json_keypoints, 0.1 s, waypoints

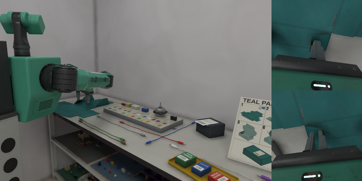R 679 86 839, 0 0 -100, 32 95 0, 11. L 738 233 834, 0 -2 -100, 33 94 -2, 0. Base. Camera -639 -919 1254, 90 39 -19, 40 -92 1
{"right": {"points": [678.6, 85.9, 958.9, 674.1, 71.3, 838.8, 684.1, 101.1, 839.0]}, "left": {"points": [738.4, 235.8, 954.2, 741.1, 242.4, 834.0, 734.6, 223.5, 834.5]}, "base": [0.0, 0.0, 0.000]}

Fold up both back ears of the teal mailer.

{"right": {"points": [638.7, 94.5, 965.1, 630.4, 69.5, 845.0, 647.6, 121.0, 845.3]}, "left": {"points": [719.6, 254.2, 983.1, 719.3, 252.6, 862.7, 712.9, 233.6, 864.6]}, "base": [0.1, 0.3, 0.000]}
